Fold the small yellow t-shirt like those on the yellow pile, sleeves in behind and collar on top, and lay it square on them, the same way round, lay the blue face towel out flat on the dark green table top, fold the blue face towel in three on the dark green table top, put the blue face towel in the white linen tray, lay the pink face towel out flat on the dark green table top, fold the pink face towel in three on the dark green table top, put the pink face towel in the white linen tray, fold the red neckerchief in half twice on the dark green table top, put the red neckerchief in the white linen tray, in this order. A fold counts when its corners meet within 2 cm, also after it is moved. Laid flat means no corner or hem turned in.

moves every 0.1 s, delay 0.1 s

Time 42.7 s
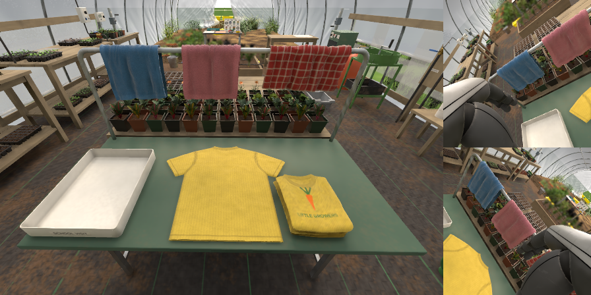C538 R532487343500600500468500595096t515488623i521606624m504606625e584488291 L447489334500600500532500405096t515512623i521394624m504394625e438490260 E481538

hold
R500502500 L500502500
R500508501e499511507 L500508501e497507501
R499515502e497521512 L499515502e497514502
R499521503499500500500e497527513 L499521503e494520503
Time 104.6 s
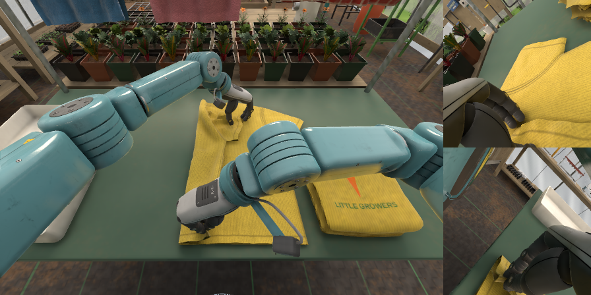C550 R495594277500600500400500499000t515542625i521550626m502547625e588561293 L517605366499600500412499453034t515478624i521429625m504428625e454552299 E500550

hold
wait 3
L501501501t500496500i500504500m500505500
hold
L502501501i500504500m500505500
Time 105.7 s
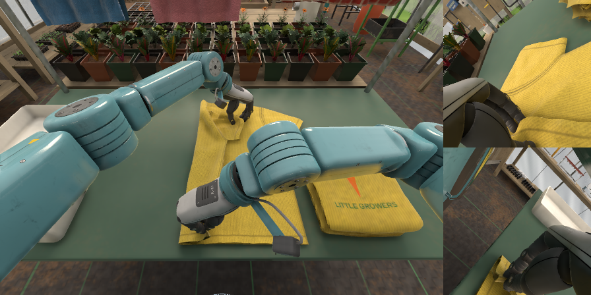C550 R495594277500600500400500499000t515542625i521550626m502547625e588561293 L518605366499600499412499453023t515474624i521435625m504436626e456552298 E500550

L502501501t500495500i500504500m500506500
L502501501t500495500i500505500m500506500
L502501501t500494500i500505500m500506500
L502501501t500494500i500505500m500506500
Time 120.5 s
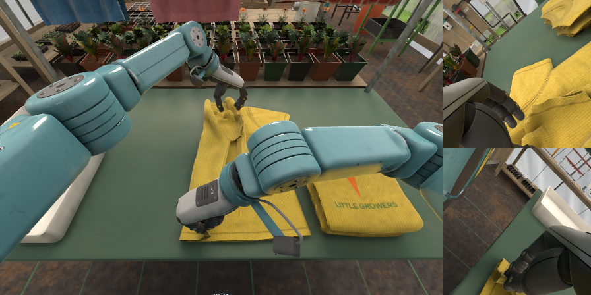C550 R495594277500600500400500499000t515542625i521550626m502547625e588561293 L510594368500600500404500472037t514479624i521427625m504428625e457544299 E500550

L498506500e521497496
hold
hold
hold
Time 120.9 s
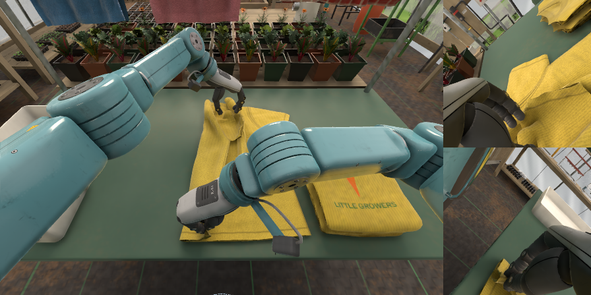C550 R495595277500600500400500499000t515542625i521550626m502547625e588561293 L509597368500600500404500474036t515479624i521428625m504427625e463544298 E500550

hold
hold
hold
L500500503502499500500e479505504
L500501501505499500500e458509508
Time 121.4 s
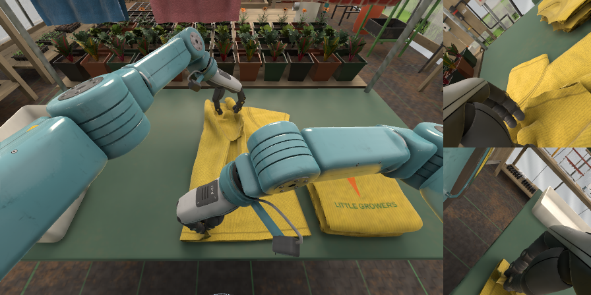C550 R495595277500600500400500499000t515542625i521550626m502547625e588561293 L509597368500600500404500474036t515479624i521428625m504427625e463544298 E500550

L499504498508499500500
L500503498510499500500
L500503498510500500500
L500504499510500500500
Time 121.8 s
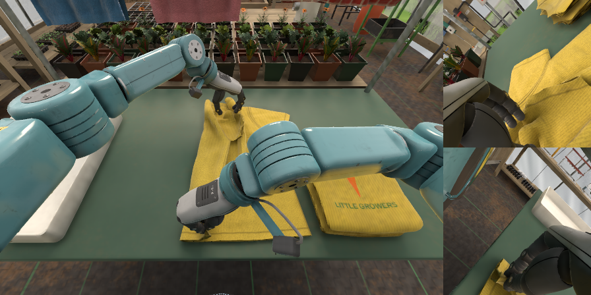C550 R495595277500600500400500499000t515542625i521550626m502547625e588561293 L509598369499599511404502472036t515479624i521428625m504427625e446547300 E500550

L500505499509499499500
L500507499506500499500
L500508500503500500500
L500509501
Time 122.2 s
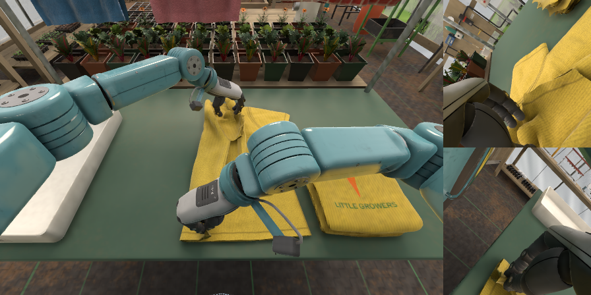C550 R495595277500600500400500499000t515542625i521550626m502547625e588561293 L508600369500597523404506472036t515479624i521428625m504427625e438549300 E500550

L500507500
L500504500
L500502500
hold
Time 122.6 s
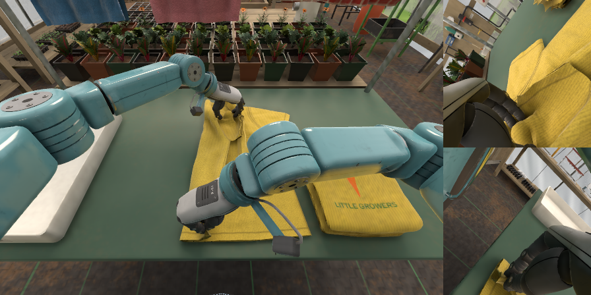C550 R495595277500600500400500499000t515542625i521550626m502547625e588561293 L508603369499597524404506472036t515479624i521428625m504427625e438550300 E500550

hold
hold
L501500500t500496500i500504500m500505500
hold
Lt500496500i500504500m500505500
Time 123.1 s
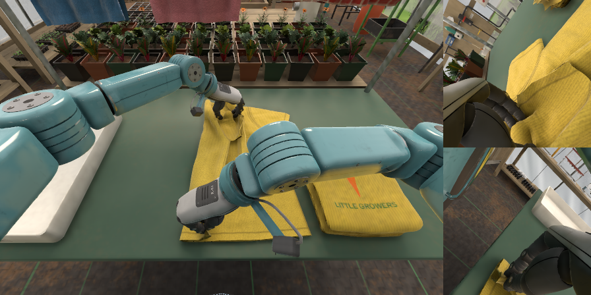C550 R495595277500600500400500499000t515542625i521550626m502547625e588561293 L509603369499597524404506472032t515477624i521430625m504430625e438551300 E500550

Lt500497500i500504500m500505500
Lt500497500i500504500m500505500
Lt500497500i500504500m500505500
Lt500496500i500504500m500505500
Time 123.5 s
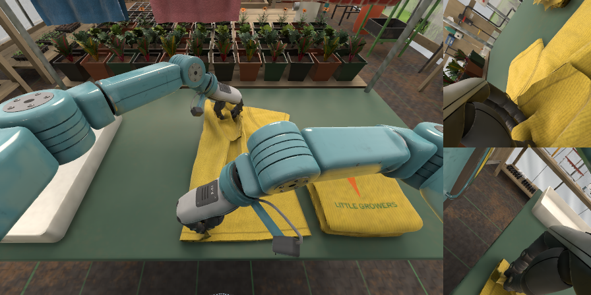C550 R495595277500600500400500499000t515542625i521550626m502547625e588561293 L509603369499597524404506472023t515473624i521435625m504436625e439551300 E500550

Li500504500m500505500
Lt500496500i500504500m500505500
Lt500496500i500505500m500505500
Li500505500m500505500
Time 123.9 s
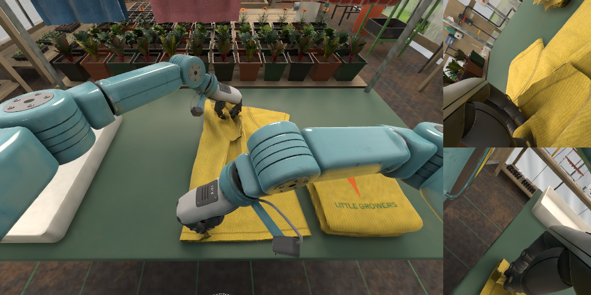C550 R495595277500600500400500499000t515542625i521550626m502547625e588561293 L509603369499597524404506472013t516469624i521439625m504442625e439551300 E500550

Lt499496500i500505500m500505500
Lt499496500i500505500m500505500
Lt500496500i500505500m500505500
Lt500495500i500505500m500505500
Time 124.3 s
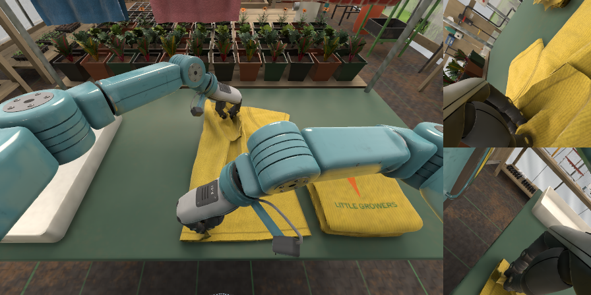C550 R495595277500600500400500499000t515542625i521550626m502547625e588561293 L509603369499597524404506472003t515465624i521445626m504448626e439551300 E500550

Lt500495500i500506500m500505500
Lt500494500i500506499
Lt500492499i499506498
Lt501489497i499508498m501505498
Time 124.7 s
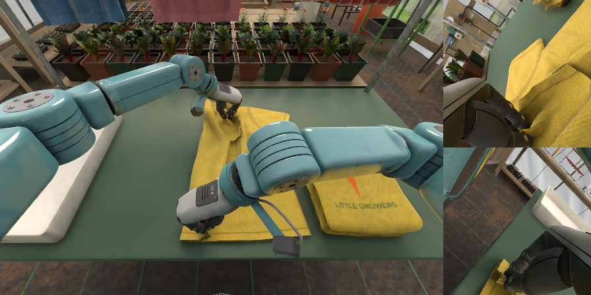C550 R495595277500600500400500499000t515542625i521550626m502547625e588561293 L509603369499597524404506472000t515464626i522449626m504451627e439551300 E500550

Lt503477491i498515494m501509495
Lt504466484i497523489m501513492
Lt505463482i495523488m501513492
Li494521489
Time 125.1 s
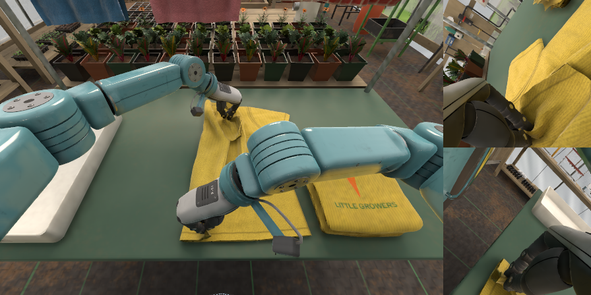C550 R495595277500600500400500499000t515542625i521550626m502547625e588561293 L509603369499597524404506472000t514462625i523452625m505451627e439551300 E500550

hold
L501500500
hold
hold
L501500501
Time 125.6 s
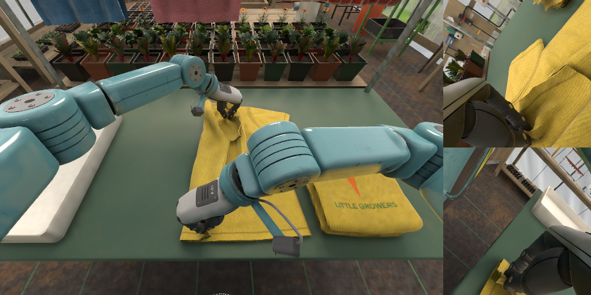C550 R495595277500600500400500499000t515542625i521550626m502547625e588561293 L509603369499597524404506472000t514462625i522451625m505451627e439551300 E500550

hold
hold
L500500500
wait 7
L499497500
L498493499
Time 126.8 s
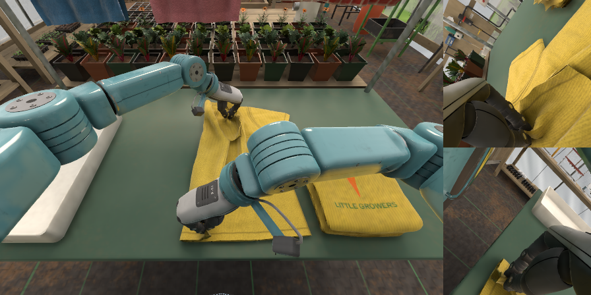C550 R495595277500600500400500499000t515542625i521550626m502547625e588561293 L509603369499597524404506472000t514462625i522451625m505451627e439551300 E500550

L496489499
L494487499501501500500
L493486499
L492487499
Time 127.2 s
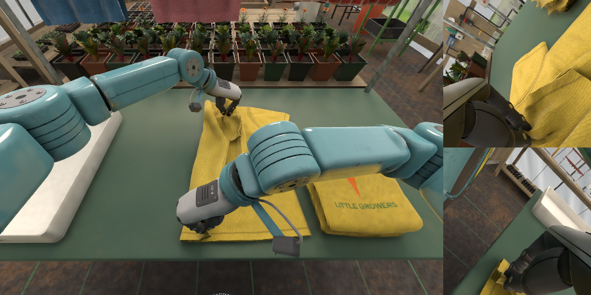C550 R495595277500600500400500499000t515542625i521550626m502547625e588561293 L508599369500597524404507472000t514462625i522451625m505451627e437549300 E500550

L492488500
L492489500
L493492500
L495495500
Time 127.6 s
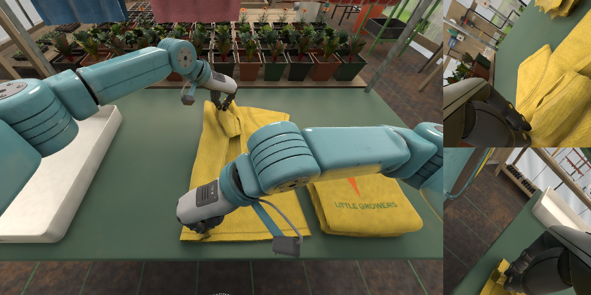C550 R495595277500600500400500499000t515542625i521550626m502547625e588561293 L504594369500597525404507473000t514462625i522451625m505451627e433546300 E500550

L498497500
hold
hold
hold
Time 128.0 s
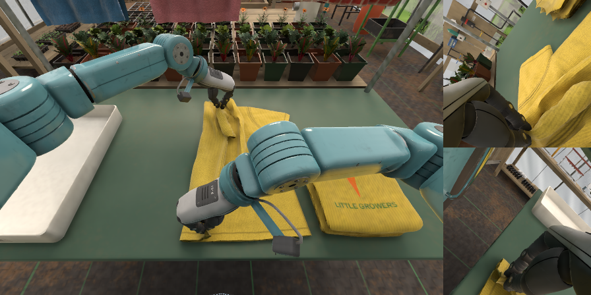C550 R495595277500600500400500499000t515542625i521550626m502547625e588561293 L503592368500597525404507473000t514462625i522451625m505451627e432546299 E500550

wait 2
R496497499 L495494500
R492494499 L490488501
R488491499 L484482502e489489499
R485489499 L481479502499500499500e486487498
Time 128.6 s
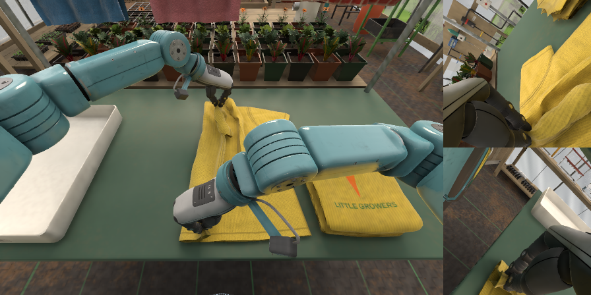C550 R493593277500600500400500499000t515542625i521550626m502547625e586561294 L501590369500597525404506473000t514462625i522451625m505451627e430545299 E500550

R482490499 L477480502
R481493499500501500500 L473484502
R480496498 L471490503
R479499499 L469495502
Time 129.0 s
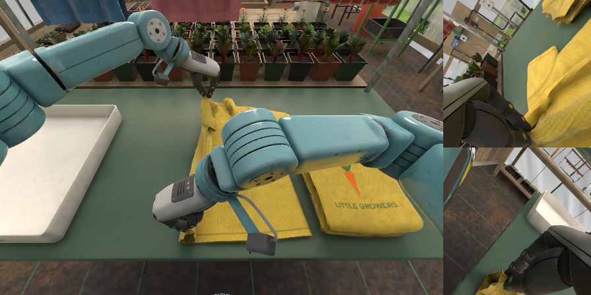C550 R486589276500600500400500499000t515542625i521550626m502547625e578558297 L491581369500597524404507473000t514462625i522451625m505451627e424540298 E500550

R479502499 L468500502
R480503499 L468501502
R481503499 L469501502
R481504499 L469500502
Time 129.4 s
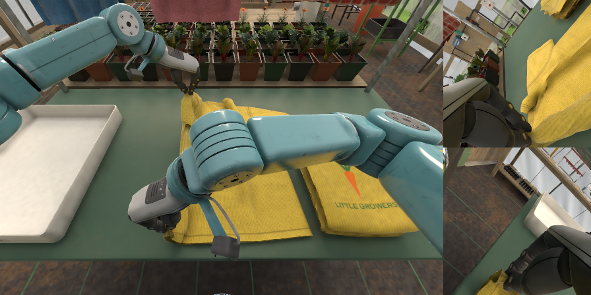C550 R477590276501600500400501500000t515542625i521550626m502547625e568558298 L478580370501597524404507473000t514462625i522451625m505451627e416541295 E500550

R481506499 L468503503500500499500e485501493
R482507499 L469507503500500498500
R483507499 L471512502500500497500
R485508499 L474517501500500497500
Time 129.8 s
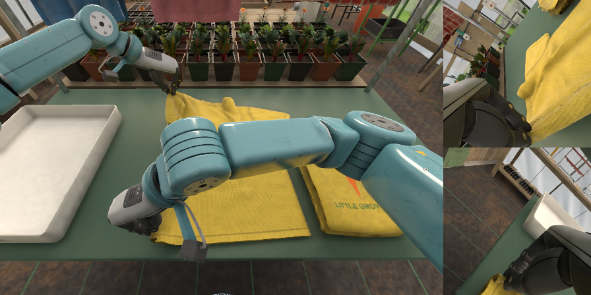C550 R469592276501600500400501500000t515542625i521550626m502547625e561559298 L465582371502597524404509473000t514462625i522451625m505451627e409542292 E500550

R486510499 L476520502500500497500
R486511499 L476522502500500497500
R486511499e490496500 L476523501500500497500
R486511499e490490502 L476522501500499496500
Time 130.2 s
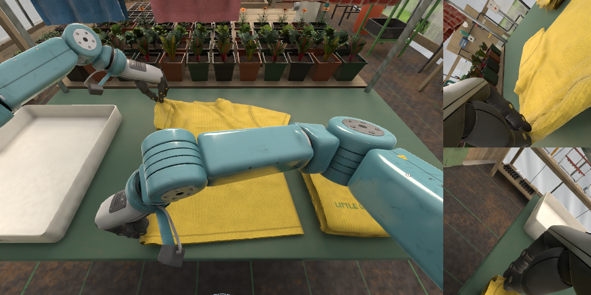C550 R463596275501600500400501500000t515542625i521550626m502547625e555561297 L454590372507597524405513473000t514462625i522451625m505451627e405548290 E500550

R487510500e490494500 L478520501500500497500
R488510500 L481518501500500497500
R491508499 L486515501500500497500
R494506499 L490512501
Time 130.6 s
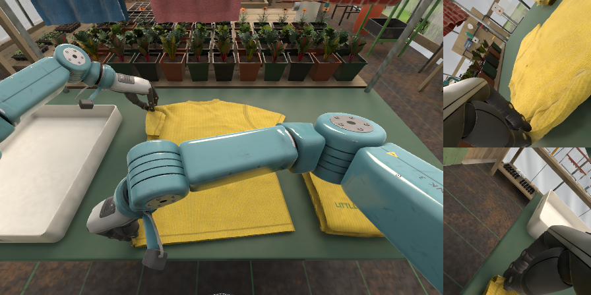C550 R457601275501600500400501500000t515542625i521550626m502547625e550559297 L445599372512596524406518473000t514462625i522451625m505451627e404554288 E500550

R497504500 L495506501
hold
hold
hold
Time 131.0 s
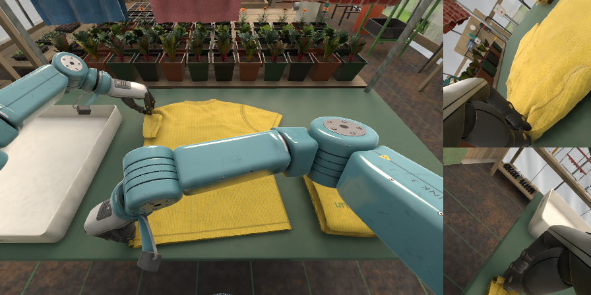C550 R455603275500600500400500500000t515542625i521550626m502547625e549560296 L442602373513596524406520473000t514462625i522451625m505451627e405555288 E500550

hold
R501495500500500502500 L501494500501500501500
R503490500500499504500 L503488500501499503500
R507486500500499506500 L508483500501499505500
R511484501500499507500 L512481501502499506500
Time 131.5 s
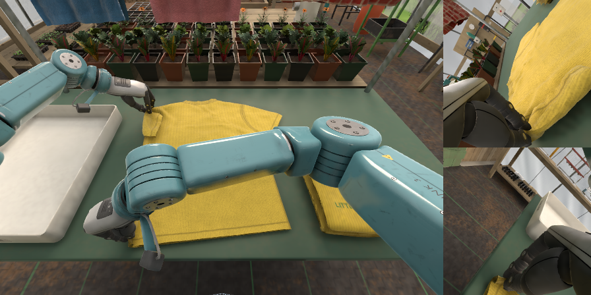C550 R456601275497600500400497499000t515542625i521550626m502547625e551560296 L442600373511596525406518472000t514462625i522451625m505451627e403554287 E500550

R514485501500499507500 L516482502502499506500
R516488501500500506500 L519484502502499505500e502486504
R518490502500500506500 L522488502502499505500e505487506
R520493502500499506500 L523491502502499505500e507489506
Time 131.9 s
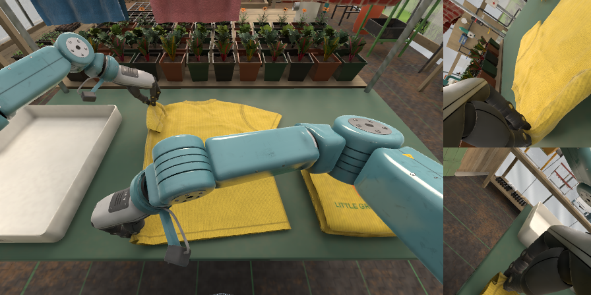C550 R461594275488599500401488498000t515542625i521550626m502547625e560561297 L449592373503596527405511471000t514462625i522451625m505451627e403549288 E500550

R521496502500499506500 L525495502501500505500
R521498502500499506500 L525497502501500505500
R521500502500499506500 L525500503502499505500
R521503502500499506500 L525503503502499505500
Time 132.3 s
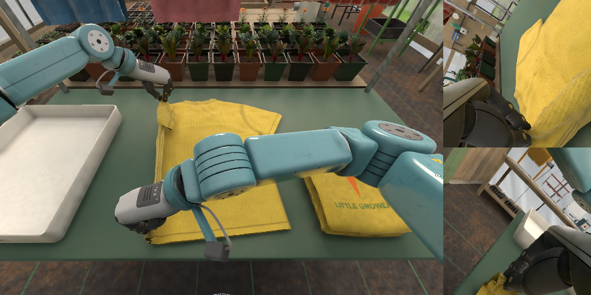C550 R469592276478598500402478497000t515542625i521550626m502547625e572563296 L459589374495596529404504471000t514462625i522451625m505451627e408545291 E500550

R520505501500499506500 L524507502502499505500
R519508501500499506500 L523509502502499505500
R518511502500500506500 L521512502502499506500
R517513502500500506500 L519514502502499506500
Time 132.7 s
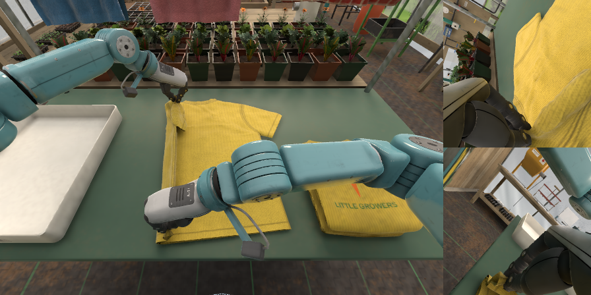C550 R478594277469595500405469495000t515542625i521550626m502547625e586567291 L469592375487594532405498469000t514462625i522451625m505451627e414544295 E500550

R513515501500499506500 L515517501502499506500
R509516501500499506500 L511518501501499505500
R505513501500499505500 L506515501501499504500
R503509500500499504500 L503511500501500503500
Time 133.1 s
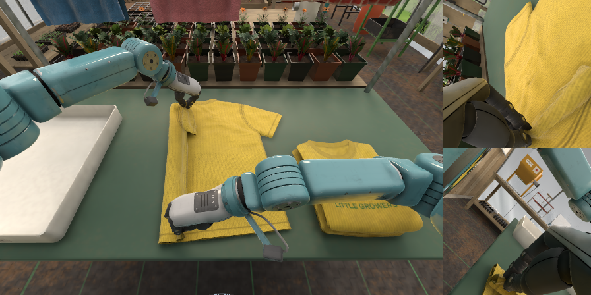C550 R483600278461592500408461494000t515542625i521550625m502547625e596572285 L475599376479592533406490467000t514462625i522451625m505451627e421546297 E500550

R501505500 L501506500501500502500
hold
hold
hold
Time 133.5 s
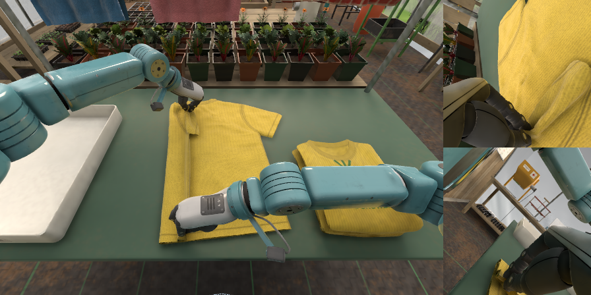C550 R484602278457590500410458494000t515542625i521550625m502547625e598573283 L476601376476591534406488467000t514462625i522451625m505451627e422547297 E500550

hold
L501501500
R500501499 L503502500
L504502500e504497502
R500501500499501500500 L504501500
R501501500 L503501501499501501500
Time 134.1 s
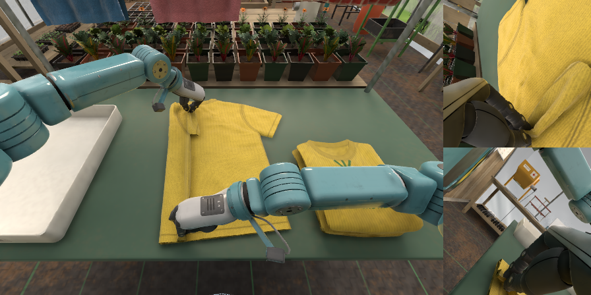C550 R484603278458591500410458494000t515542625i521550625m502547625e598573283 L477602376476591534406488467000t514462625i522451625m505451627e423546297 E500550

L503501501
L503501500500500500500
L501500500
hold
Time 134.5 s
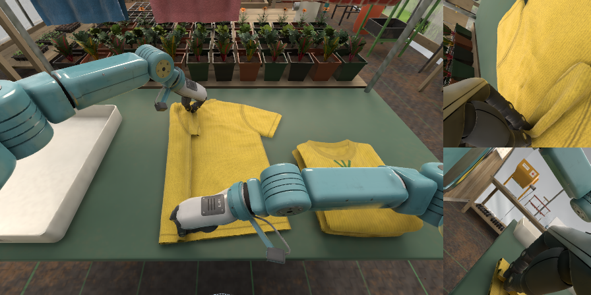C550 R484603278458591499410458495000t515542625i521550625m502547625e598574282 L478602376476591534406487468000t514462625i522451625m505451627e424546298 E500550

hold
R501499500 L501499500t505465483
R502498500t503524489i498486493m502496496 L502498500t504475488i498514493m500507494
R503496500501499499500t501503497i500504500m502509500 L503497500t502494497i499497499m499494498
